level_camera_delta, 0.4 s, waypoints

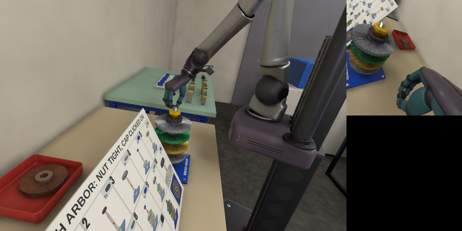R 37 301 759, 0 100 0, -85 0 -52, 11, tips 16 33 124, 23 60 125, 5 60 124, -10 43 56, -22 42 51. Base. Camera 478, 5 41 91, 99 -11 0

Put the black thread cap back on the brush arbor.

R498404376500457500489t501516495i498491497m501493498r500500500l500500500 B500500500
